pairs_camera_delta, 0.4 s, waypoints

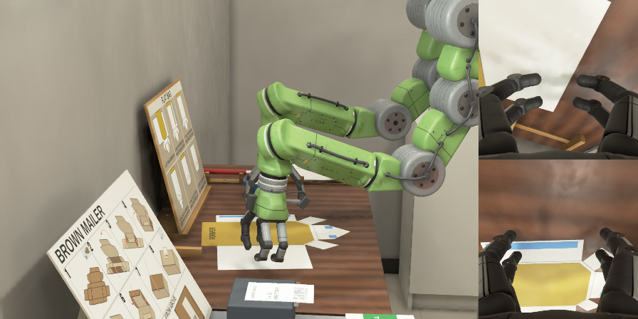R 91 100 2025, 1 97 24, 100 -2 3, 120, tips 18 -68 146, 18 68 147, -18 68 147, -18 -68 147. L 44 202 1674, -15 95 26, 34 29 -89, 44, tips 18 30 131, 18 -30 131, -18 -30 131, -18 30 131. Base. Camera 617, 0 -97 -24

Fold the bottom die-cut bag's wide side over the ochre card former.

R: position x=-51 y=+21 z=+2 rotation rx=-0.1 ry=-0.6 rz=+0.3 grip=-1 thumb thumb_x=+0 thumb_y=+0 thumb_z=+0 index index_x=+0 index_y=+0 index_z=+0 middle middle_x=+0 middle_y=+0 middle_z=+0 ring ring_x=+0 ring_y=+0 ring_z=+0 | L: position x=-13 y=+22 z=-3 rotation rx=-0.3 ry=-0.5 rz=+0.3 grip=+1 thumb thumb_x=+0 thumb_y=+0 thumb_z=+1 index index_x=+0 index_y=+0 index_z=+0 middle middle_x=+0 middle_y=+0 middle_z=+1 ring ring_x=+0 ring_y=+0 ring_z=+0 | base forward=+0 left=+0 turn_left=+0.0
